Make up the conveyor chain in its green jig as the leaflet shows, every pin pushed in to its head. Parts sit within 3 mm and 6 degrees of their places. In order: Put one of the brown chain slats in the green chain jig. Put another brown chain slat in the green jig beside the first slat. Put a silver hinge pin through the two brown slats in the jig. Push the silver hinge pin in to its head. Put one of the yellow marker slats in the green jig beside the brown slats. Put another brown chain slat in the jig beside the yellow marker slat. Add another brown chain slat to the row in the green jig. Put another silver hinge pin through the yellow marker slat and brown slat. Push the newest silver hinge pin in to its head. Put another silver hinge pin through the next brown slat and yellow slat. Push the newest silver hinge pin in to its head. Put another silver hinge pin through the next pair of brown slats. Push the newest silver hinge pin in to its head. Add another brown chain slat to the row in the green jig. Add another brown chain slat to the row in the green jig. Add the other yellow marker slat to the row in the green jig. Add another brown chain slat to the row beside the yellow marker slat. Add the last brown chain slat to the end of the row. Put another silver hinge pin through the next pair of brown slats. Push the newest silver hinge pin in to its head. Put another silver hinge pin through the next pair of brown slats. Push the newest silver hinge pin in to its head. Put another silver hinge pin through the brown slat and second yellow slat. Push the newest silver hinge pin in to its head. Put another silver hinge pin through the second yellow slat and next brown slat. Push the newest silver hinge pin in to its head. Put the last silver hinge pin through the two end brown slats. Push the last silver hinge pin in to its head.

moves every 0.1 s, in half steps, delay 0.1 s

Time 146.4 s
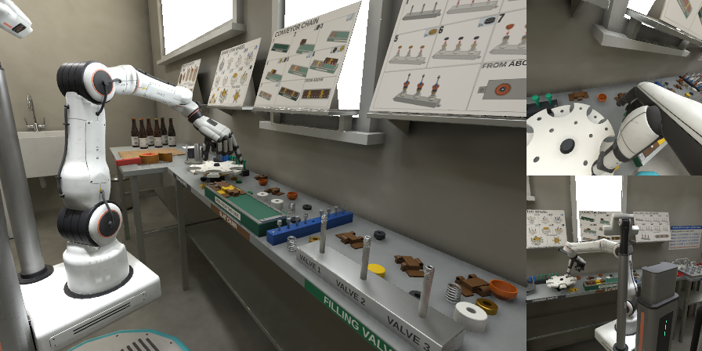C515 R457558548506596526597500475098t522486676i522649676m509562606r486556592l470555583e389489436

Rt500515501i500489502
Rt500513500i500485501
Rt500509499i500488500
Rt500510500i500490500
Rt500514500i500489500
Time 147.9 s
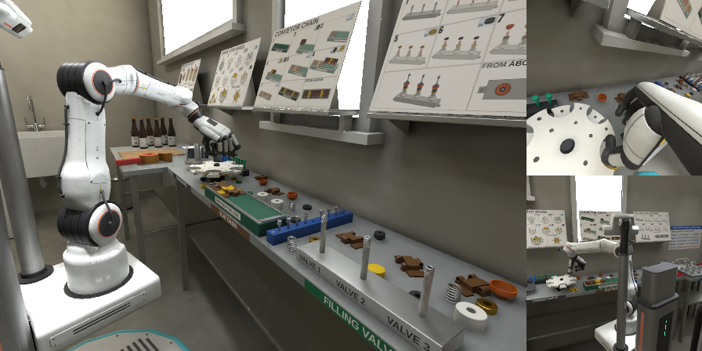C515 R457558548506596526597500475028t523532656i523601657m509562606r486557593l469555585e389489436

Rt502500499
Rt500501499
hold
hold
R518504501504504497500
R543508502509508494500
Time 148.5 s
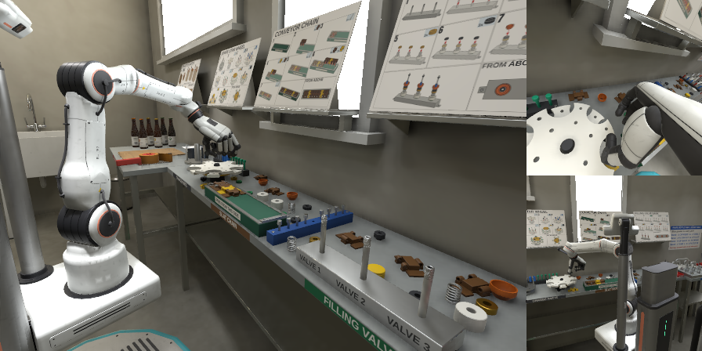C515 R457558548507596526597500475027t523533655i523601656m509562606r486557593l469555585e389489436

R572516507514512489500
R595522511520518484500
R613532520522522484500
R619536530520526484500
R610542545514530487500
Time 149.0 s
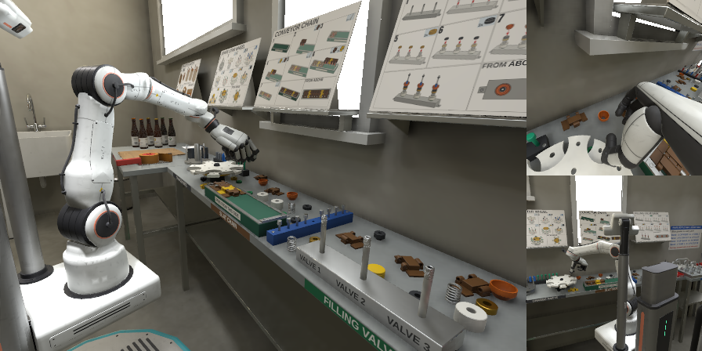C515 R482564553521590538592495460027t523533655i523601656m509562606r486557593l469555585e394491442

R592548559508530490500
R563552568502528500500
R531552574497526507500
R509548574496522511500
R497544565494518511500
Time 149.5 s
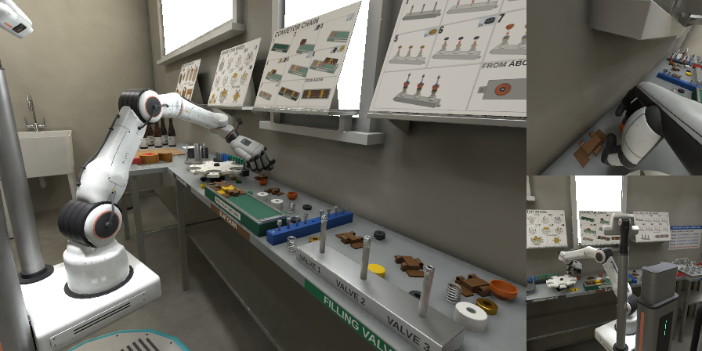C515 R500578570530590533579496438027t523533655i523601656m509562606r486557593l469555585e407504470

R495532550496512511500
R494524536499506508500
R497512519501504504500
hold
hold
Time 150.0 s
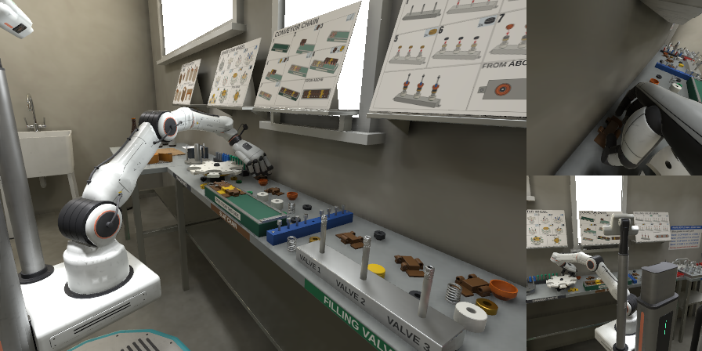C515 R499586580526593527572500431027t523533655i523601656m509562606r486557593l469555585e413520487

hold
R500498498
hold
hold
R499496496
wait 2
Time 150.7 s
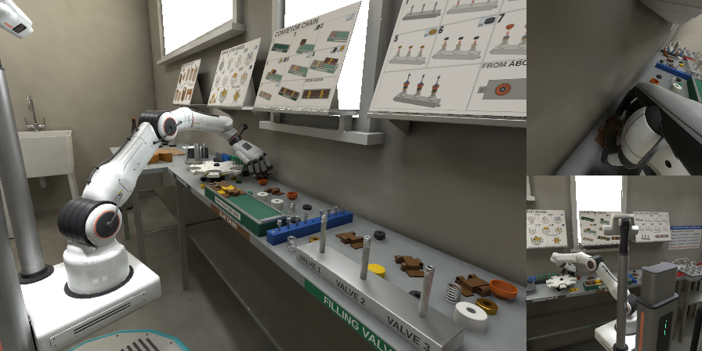C515 R498585580526593527573500431027t523533655i523601656m509562606r486557593l469555585e413520487

hold
R501504504500502502500
R501512508
R501520506500502500500
R500522500
R499514496
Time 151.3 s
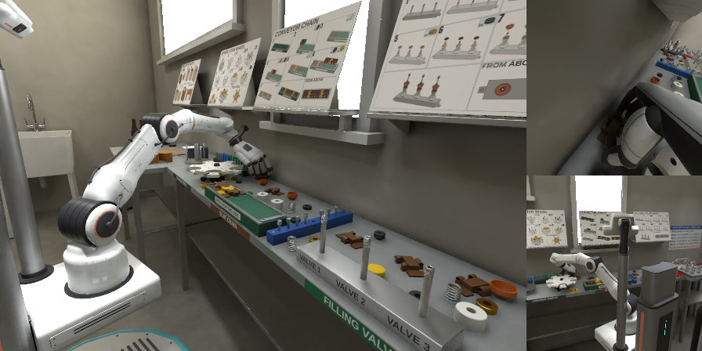C515 R499588581526593527572500430027t523533655i523601656m509562606r486557593l469555585e414522489

R501504496
hold
hold
Rt501505500i500498500
Rt501507500i501495500
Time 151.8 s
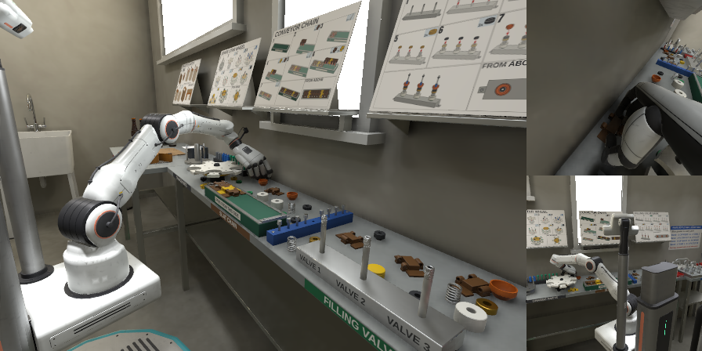C515 R499590581526593527572500430027t523533655i523601656m509562606r486557593l469555585e414522489

hold
Rt500499500i500499500
Rt500502499i500497499m500500498r500500499l501500499
R500498498t501506497i501494497m500499495r500500496l501501496
Rt501509497i501492497
Rm500500495r500500496l501501496
